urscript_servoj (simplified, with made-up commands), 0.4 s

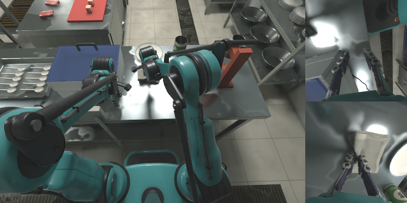R joints -19 41 135 -4 80 112, 613 4 34, 18 -1 -98, 98 -4 18, 11. L joints -2 8 134 0 90 88, 420 169 121, 0 1 -100, -100 6 0, 47. Torso joints 108. Camera 47 -1 798, 47 -1 -88, -3 -100 0
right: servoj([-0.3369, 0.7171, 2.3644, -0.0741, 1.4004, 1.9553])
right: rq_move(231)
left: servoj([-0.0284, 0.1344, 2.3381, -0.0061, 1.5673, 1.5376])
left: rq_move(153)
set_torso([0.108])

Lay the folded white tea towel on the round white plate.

right: servoj([-0.3232, 0.6144, 2.1655, -0.0950, 1.3175, 1.9436])
right: rq_move(243)
